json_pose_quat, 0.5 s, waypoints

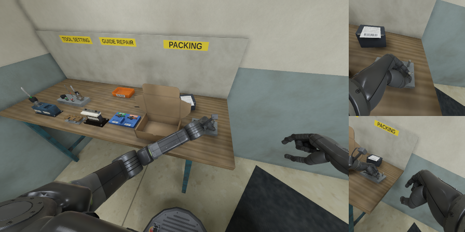R 382 -306 201, 36 34 -87, 91 8 41, 19, tips 15 23 125, 15 70 126, 6 44 74, -10 40 66, -21 39 60. L 567 -91 44, 25 -69 -68, -94 -34 0, 0, tips 15 -38 124, 16 -58 125, 6 -44 71, -10 -40 63, -21 -40 57. Base. Head 14 42. Camera 84 18 561, 70 18 -69, 24 -97 -1
{"right": {"position": [0.382, -0.306, 0.201], "rotation": [0.027, 0.630, 0.733, 0.256], "gripper": 0.019, "thumb": [0.015, 0.023, 0.125], "index": [0.015, 0.070, 0.126], "middle": [0.006, 0.044, 0.074], "ring": [-0.010, 0.040, 0.066], "little": [-0.021, 0.039, 0.060]}, "left": {"position": [0.567, -0.091, 0.044], "rotation": [0.229, 0.751, -0.526, 0.327], "gripper": 0.000, "thumb": [0.015, -0.038, 0.124], "index": [0.016, -0.058, 0.125], "middle": [0.006, -0.044, 0.071], "ring": [-0.010, -0.040, 0.063], "little": [-0.021, -0.040, 0.057]}, "base": [0.000, 0.000, 0.000], "head": [0.243, 0.735]}

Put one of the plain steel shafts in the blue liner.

{"right": {"index": [0.015, 0.071, 0.126], "middle": [0.006, 0.044, 0.075], "ring": [-0.010, 0.040, 0.065], "little": [-0.021, 0.040, 0.060]}, "left": {"position": [0.530, -0.069, 0.083], "rotation": [0.200, 0.751, -0.549, 0.308], "thumb": [0.016, -0.049, 0.120], "index": [0.018, -0.048, 0.122], "middle": [0.006, -0.044, 0.066], "ring": [-0.010, -0.040, 0.058], "little": [-0.021, -0.040, 0.054]}}
